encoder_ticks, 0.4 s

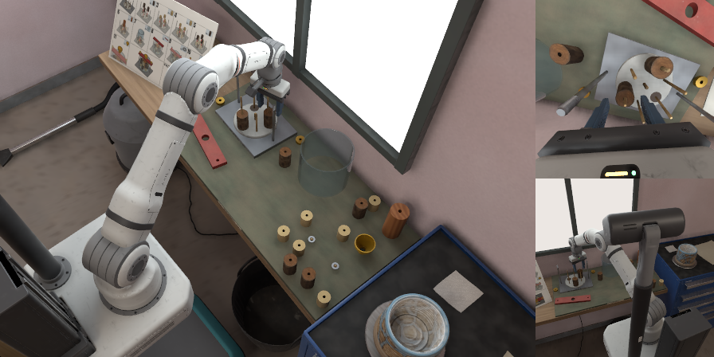R joints -18 50 73 0 57 2, 688 208 116, 1 0 -100, -29 96 0, 56. Torso joints 529. Base. Camera 8 -555 1285, 36 41 -84, 75 -66 0
1839,2612,2884,2045,2693,2069,56,529,0,0,2048

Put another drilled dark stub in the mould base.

1896,2540,2864,2046,2785,2011,56,529,0,0,2048
